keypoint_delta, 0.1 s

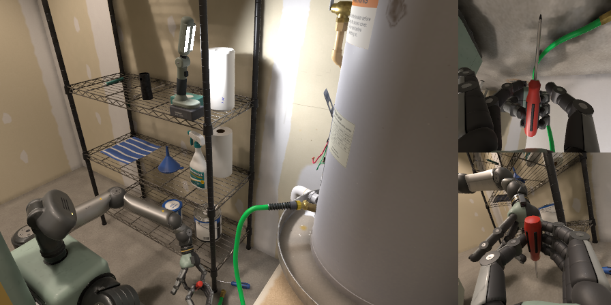R -134 1119 838, -18 -27 95, 95 19 23, 20, tips 0 -20 144, 23 18 146, 0 17 146, -23 15 146. L -153 1153 870, 25 75 -61, 88 9 47, 37, tips 0 28 145, 23 -99 133, 0 -27 147, -23 -103 129. Camera 1355, 0 48 88, 100 0 0

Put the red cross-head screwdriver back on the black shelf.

R500500500514503504486497497t500526489i500483493m500485495r500484494 L501498499491499495511501505t500495500i500496496m500506499r500500500
